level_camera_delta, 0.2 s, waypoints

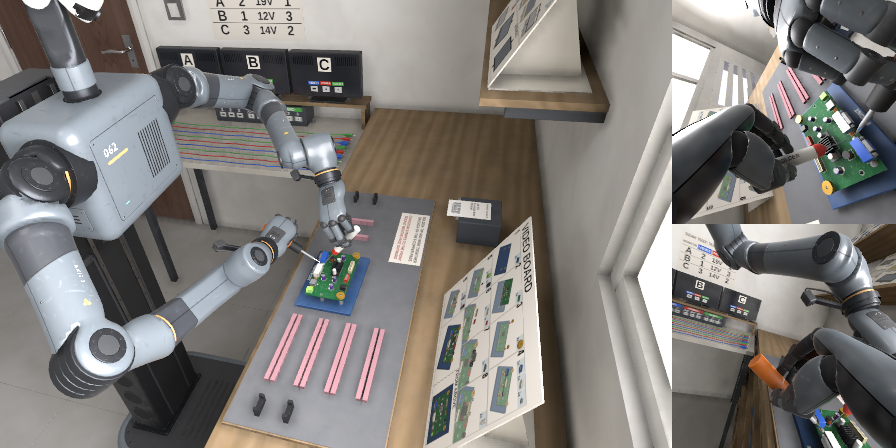R -186 735 908, -3 78 62, 53 -51 67, 15, tips 17 31 123, 25 63 125, 6 62 124, -14 43 57. L -26 721 876, 40 92 -1, 12 -4 99, 11, tips 17 -33 123, 25 -61 125, 6 -61 124, -14 -43 56. Base. Camera 1653, -4 61 79, 100 6 0

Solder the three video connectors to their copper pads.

R502502494500499500485t503519494i499488496m500493497r500500500 L497500496500500500489t502482494i499511496m500510495r500500500 B500500500
